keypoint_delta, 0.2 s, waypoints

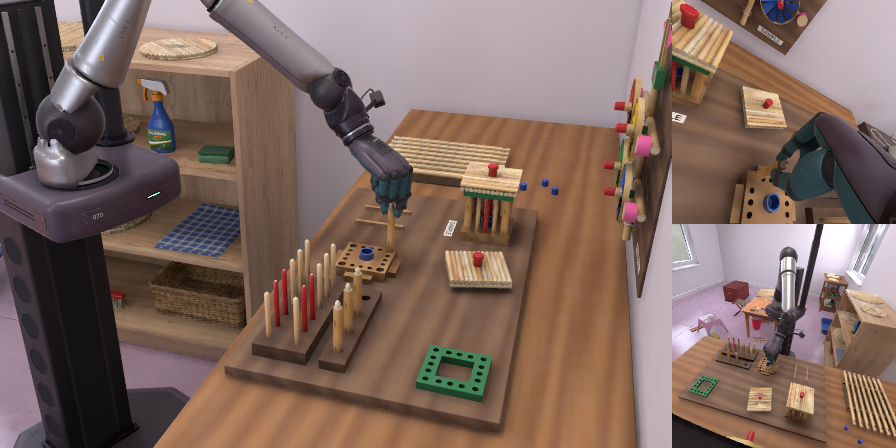R 98 558 1168, 5 100 -4, 79 -6 -61, 2, tips 15 34 124, 16 57 126, 6 45 63, -10 43 56, -22 41 51. Base. Camera 684, 0 45 89, 100 0 0

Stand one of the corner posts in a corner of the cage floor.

R499508500504500497497501503t501511496i502489496m500500500r500500500l501499501 B500500500
